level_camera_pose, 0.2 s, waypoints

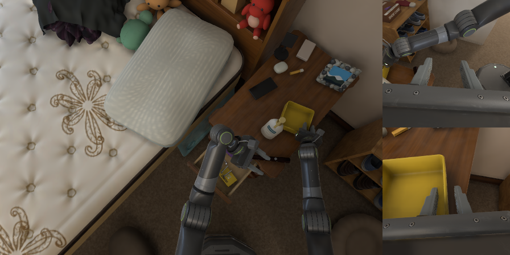R 581 1236 339, 34 56 75, 91 0 -41, 29. L 260 944 113, 76 50 -42, -48 0 -88, 50. Camera 1216, 0 97 26, 100 0 0
R645809335534556575591500459029 L565736278576550458452500412050

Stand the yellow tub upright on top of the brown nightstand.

R645809335534556575591500458032
